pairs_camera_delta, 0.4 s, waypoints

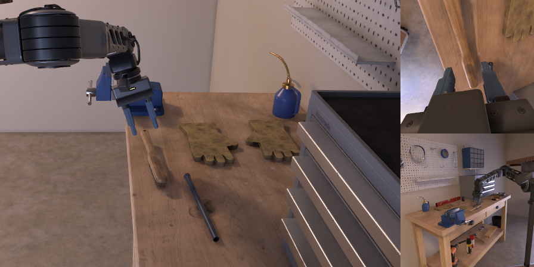R -145 -18 1346, 27 92 27, 95 -31 10, 46. Camera 1571, 8 -89 -44

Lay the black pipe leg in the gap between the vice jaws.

position x=+92 y=+55 z=-57 rotation rx=-3.8 ry=-3.8 rz=+6.9
